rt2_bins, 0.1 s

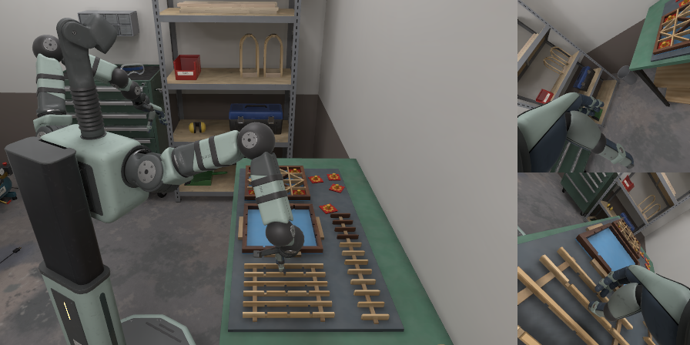R 196 -532 59, 0 0 -100, 87 49 0, 17, tips 13 25 105, 20 54 105, 5 54 105, -9 34 56. L 482 182 254, 0 0 -100, -100 0 0, 81, tips 13 10 103, 18 -89 104, 3 -89 105, -11 -90 102. Base. Camera -571 -876 834, 77 42 -48, 49 -87 1

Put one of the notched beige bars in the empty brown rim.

0 128 128 127 128 128 128 203 128 128 128 128 128 128 128 128 128 128 128 128 128 128 128 128 128 128 0 128 128 128 128 128 128 128 128 128 128 128 128 128 128 128
